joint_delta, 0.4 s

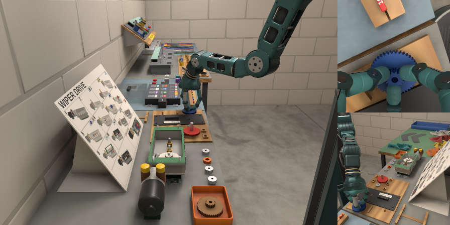R joints 23 12 80 -9 -53 -166, 474 -183 881, 0 0 -100, -83 56 0, 15, tips 0 -15 151, 15 8 151, -14 8 152. Torso joints 832. Base. Camera 124 873 1329, 36 -85 -39, -92 -39 -2

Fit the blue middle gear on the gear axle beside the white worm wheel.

R498498613512391478485t500509496i487493493m513492492 B500500500
